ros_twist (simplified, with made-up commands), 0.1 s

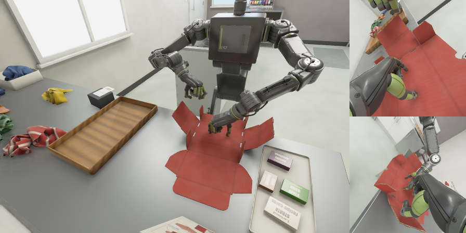R 457 -103 986, 27 9 -96, 5 99 11, 21, tips 16 22 106, 17 72 107, 6 44 74, -10 41 66, -22 39 59. L 533 42 877, 1 0 -100, -12 99 0, 45, tips 15 -4 125, 15 -86 125, 6 -44 73, -10 -41 64, -21 -39 58. Base. Camera 1168 131 1450, -71 -36 -60, -41 91 -6

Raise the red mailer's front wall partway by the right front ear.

right_twist: {linear: {x: -0.153, y: 0.070, z: -0.046}, angular: {x: -0.35, y: -0.50, z: -0.05}}
right_gripper: {position: 0.018}
right_thumb: {thumb_x: 0.000, thumb_y: 0.000, thumb_z: 0.000}
right_index: {index_x: 0.000, index_y: 0.000, index_z: 0.000}
right_middle: {middle_x: 0.000, middle_y: 0.000, middle_z: 0.000}
right_ring: {ring_x: 0.000, ring_y: 0.000, ring_z: 0.000}
right_little: {little_x: 0.000, little_y: 0.000, little_z: 0.000}
left_twist: {linear: {x: 0.000, y: 0.000, z: 0.000}, angular: {x: 0.00, y: 0.00, z: 0.00}}
left_gripper: {position: 0.047}
left_thumb: {thumb_x: 0.000, thumb_y: 0.000, thumb_z: 0.000}
left_index: {index_x: 0.000, index_y: 0.000, index_z: 0.000}
left_middle: {middle_x: 0.000, middle_y: 0.000, middle_z: 0.000}
left_ring: {ring_x: 0.000, ring_y: 0.000, ring_z: 0.000}
left_little: {little_x: 0.000, little_y: 0.000, little_z: 0.000}
cmd_vel: {linear: {x: 0.000, y: 0.000}, angular: {z: 0.00}}
